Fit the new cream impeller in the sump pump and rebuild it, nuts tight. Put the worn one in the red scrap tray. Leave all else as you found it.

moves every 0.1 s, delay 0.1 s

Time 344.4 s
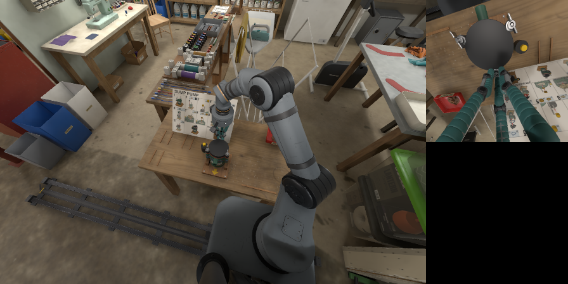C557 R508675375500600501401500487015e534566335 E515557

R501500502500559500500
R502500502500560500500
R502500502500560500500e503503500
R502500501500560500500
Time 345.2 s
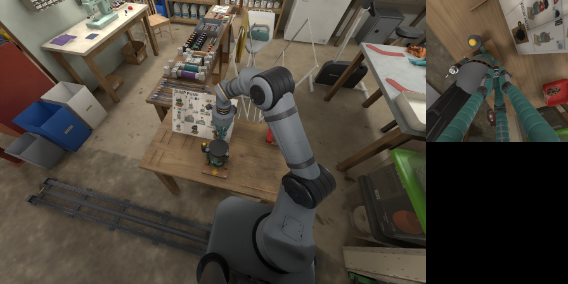C557 R509675375500600500507500600015e535566335 E515557

R502499499500556499530
R502499500500535500500
R501499500500513500500
R500500500
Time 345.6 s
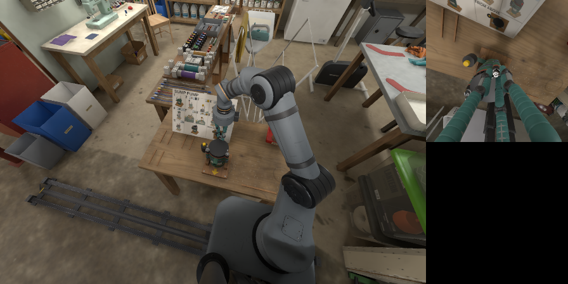C557 R510675375499600500566501575025e535566335 E515557

hold
hold
R499500499500495500500
R499500499500475500500
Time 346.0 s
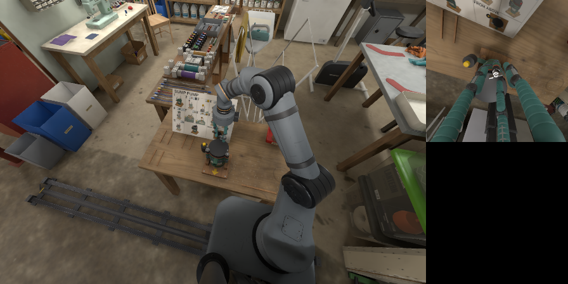C557 R509675375500600500565500576045e535566335 E515557

R499500499500454500500
R499500499500444500500
R499500500500442500500
R500500500500441501500
